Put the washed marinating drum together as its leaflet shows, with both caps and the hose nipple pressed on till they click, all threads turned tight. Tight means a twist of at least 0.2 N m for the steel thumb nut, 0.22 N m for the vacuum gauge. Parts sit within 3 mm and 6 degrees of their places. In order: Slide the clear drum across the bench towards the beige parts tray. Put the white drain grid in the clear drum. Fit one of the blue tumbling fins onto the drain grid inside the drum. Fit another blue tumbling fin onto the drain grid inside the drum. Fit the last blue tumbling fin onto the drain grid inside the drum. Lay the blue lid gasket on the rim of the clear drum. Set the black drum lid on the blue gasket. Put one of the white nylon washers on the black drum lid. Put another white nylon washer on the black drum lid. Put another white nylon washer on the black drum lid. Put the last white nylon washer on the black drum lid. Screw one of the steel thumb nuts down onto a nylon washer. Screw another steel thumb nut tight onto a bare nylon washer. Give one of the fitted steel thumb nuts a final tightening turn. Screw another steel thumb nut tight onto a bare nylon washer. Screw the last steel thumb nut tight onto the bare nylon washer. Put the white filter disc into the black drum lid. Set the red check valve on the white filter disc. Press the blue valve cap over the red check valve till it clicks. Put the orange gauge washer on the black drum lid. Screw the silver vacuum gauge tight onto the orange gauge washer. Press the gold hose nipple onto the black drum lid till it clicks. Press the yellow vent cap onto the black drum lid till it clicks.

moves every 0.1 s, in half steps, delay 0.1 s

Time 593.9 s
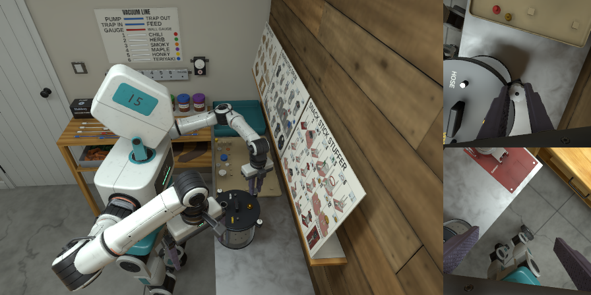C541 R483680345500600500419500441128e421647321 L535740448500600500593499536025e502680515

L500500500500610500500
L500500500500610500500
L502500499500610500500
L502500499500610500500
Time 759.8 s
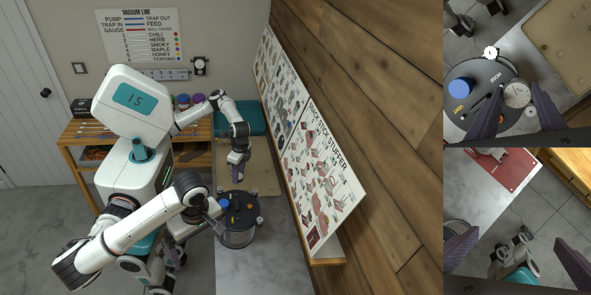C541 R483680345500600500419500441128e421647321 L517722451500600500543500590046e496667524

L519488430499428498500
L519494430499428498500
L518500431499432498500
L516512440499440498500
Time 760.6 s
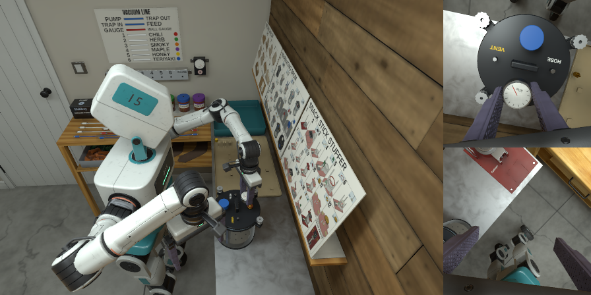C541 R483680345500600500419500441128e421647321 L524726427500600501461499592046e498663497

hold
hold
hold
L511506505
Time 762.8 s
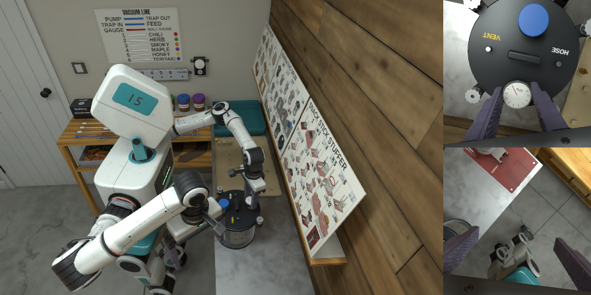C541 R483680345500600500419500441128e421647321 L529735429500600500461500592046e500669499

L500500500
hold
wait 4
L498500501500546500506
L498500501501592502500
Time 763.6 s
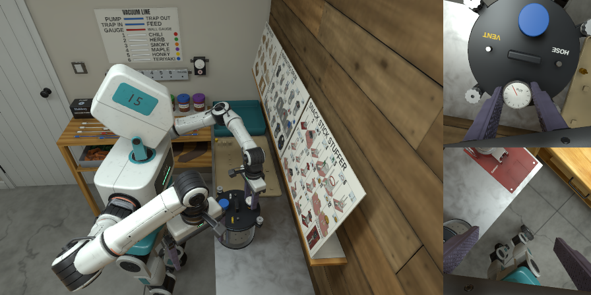C541 R483680345500600500419500441128e421647321 L529735429500600500461500592046e500669499

L498500501501606502500
L497500500500606500500
L497500500500606500500
L497500500501606502500
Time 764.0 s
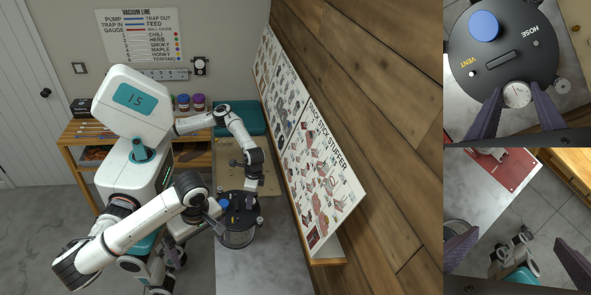C541 R484680345500600500419500441128e421647321 L529735429500600500535500594046e502672499

L497500500500606500500
L497500500500608500500
L497500500502608499500
L497500500502606499500
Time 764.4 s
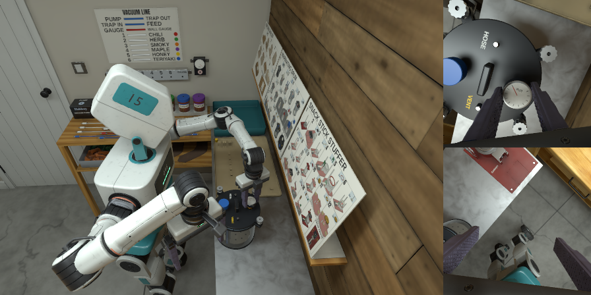C541 R484680345500600500419500441128e421647321 L529735429500600500592500539047e503675499

L497500500500606500500
L497500500500608500500
L497500500500608500500e502504496
L496500498500606500500
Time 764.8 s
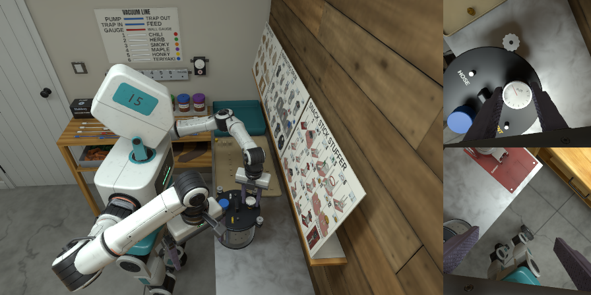C541 R484680345500600500419500441128e421647321 L529735429500600500591500459047e503678499

L496500498500606500500
L496500498500608500500
L496500498500608500500
L496500501500606500500
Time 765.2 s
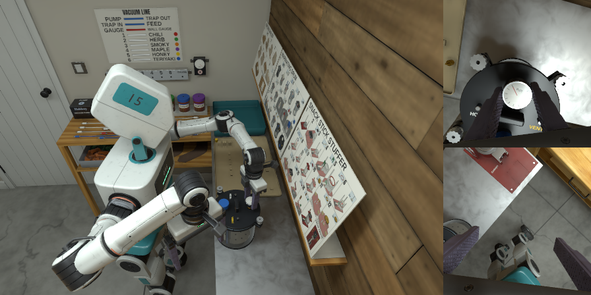C541 R484680345500600500419500441128e421647321 L529735429500600500533500406047e504679499

L496500501500606500500
L496500501500608500500
L496500501500608500500
L496500501500600500510
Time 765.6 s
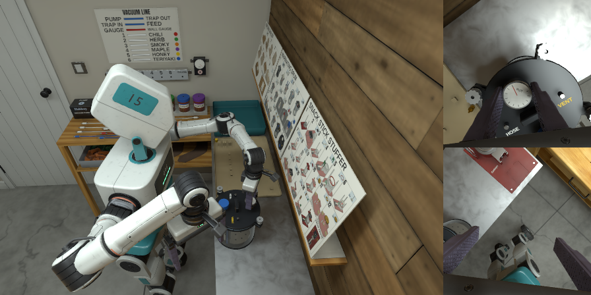C541 R484680345500600500419500441128e421647321 L529735429500600500454500411047e504681499

L496500501500562500507
hold
hold
hold
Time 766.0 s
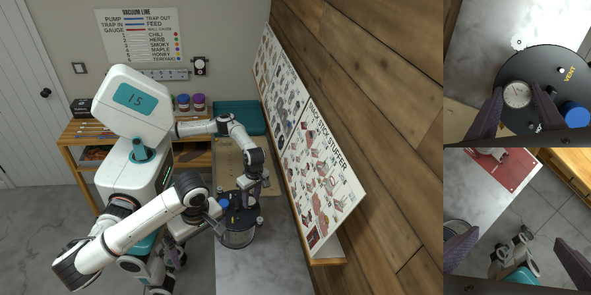C541 R484680345500600500419500441128e421647321 L529735429500600499418500443047e504682499

L500500500500500500500
L502500499500492500500
L500500500500452500500
L500500500500410500500
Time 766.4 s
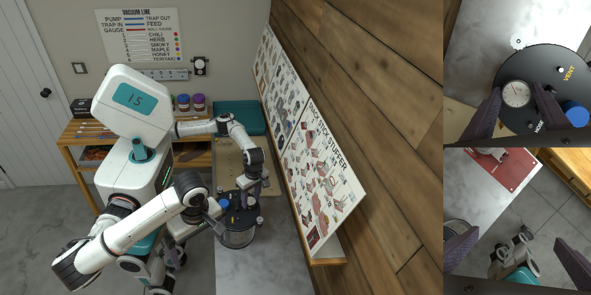C541 R483680345500600500419500441128e421647321 L529735429500600500419500441054e504682499

L500500500500392500500e497484500
L500500500500388500500
L500500500500388500500
L500500500498388501500
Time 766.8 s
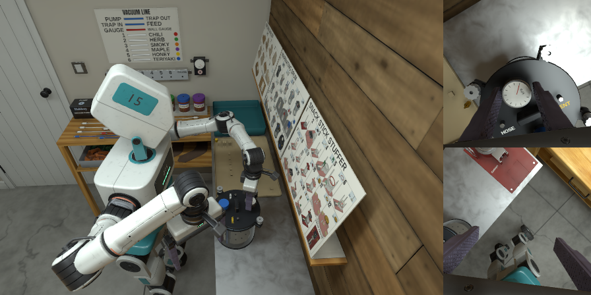C541 R483680345500600500419500441128e421647321 L528735429500600500482500402054e504680499

L500500500498388501500
L500500500500388500500
L500500500500388500500
L500500500500388500500
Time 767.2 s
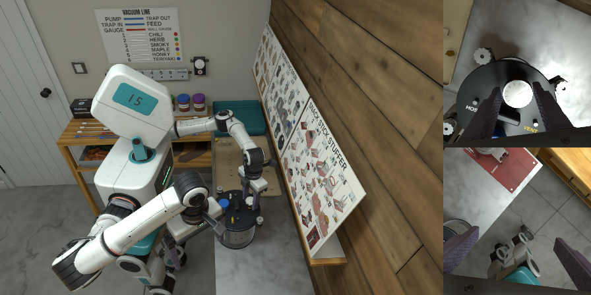C541 R483680345500600500419500441128e421647321 L528735429500600500563500422054e503679499

L500500500500388500500
L500498500500388500500
L500498500500388500500
L500500500500388500500e496484501
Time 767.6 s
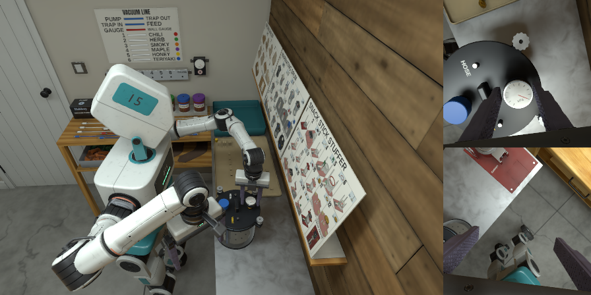C541 R483680345500600500419500441128e421647321 L528735429500600500600500497054e503677499

L500502500500388500500
L500500500499388498500
L500500500499390498500
L500500500500390500500
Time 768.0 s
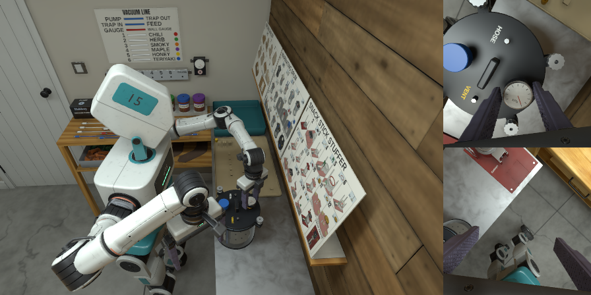C541 R483680345500600500419500441128e421647321 L528735429500600500567500574054e502674499

L500500500500388500500
L500500500500388500500
L500500500500388500500e493480497
L500500500500388500500
